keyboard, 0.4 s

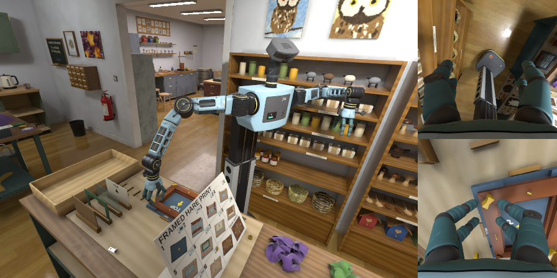R -250 714 780, -1 100 1, 68 0 73, 31, tips 18 -23 131, 19 24 131, -19 23 131, -19 -23 131. L 804 412 1075, 0 100 0, -26 0 -97, 112, tips 19 66 131, 19 -66 131, -19 -66 131, -19 66 131. Base. Camera 787, 2 42 91, 100 -4 0

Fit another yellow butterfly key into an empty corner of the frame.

R> a5 r1 s6 e23
